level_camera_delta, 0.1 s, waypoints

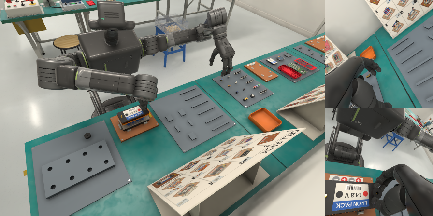R -52 554 498, 0 100 -1, -2 1 100, 18, tips 13 31 124, 23 64 124, 6 64 124, -10 40 63, -21 39 57. L 291 491 699, 0 100 0, -51 0 86, 74, tips 15 -2 124, 24 -91 126, 7 -91 125, -10 -40 66, -21 -39 59. Base. Camera 639, 4 75 66, 100 -5 0

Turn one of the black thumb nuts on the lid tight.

R500500502501558499486t503513496i499494499m500494498r500500498l501500497 L500500500500500500499t500500500i500500500m500501500l500500500 B500500500
